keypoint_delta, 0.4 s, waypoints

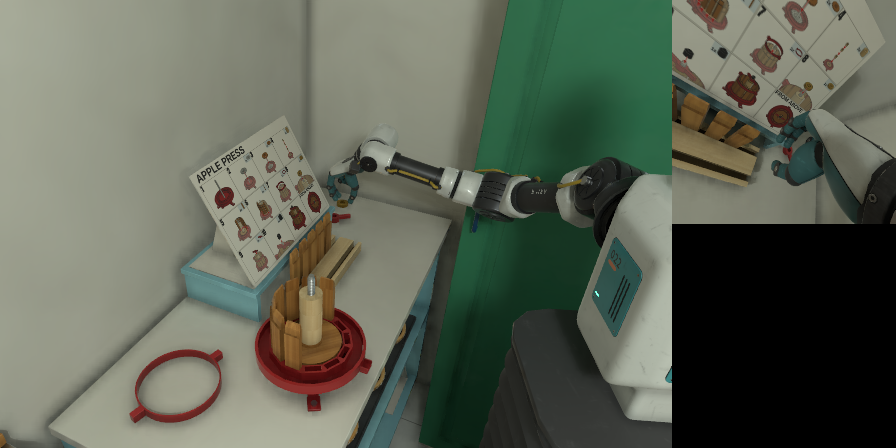R 45 701 1214, 6 99 8, -85 1 53, 27, tips 14 26 124, 24 68 125, 6 68 125, -10 40 66, -22 39 60. Base. Camera 1727, 2 55 84, 100 -3 0

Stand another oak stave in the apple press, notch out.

R465514478492502485478501478t500500500r500500500l500500500 B500500500
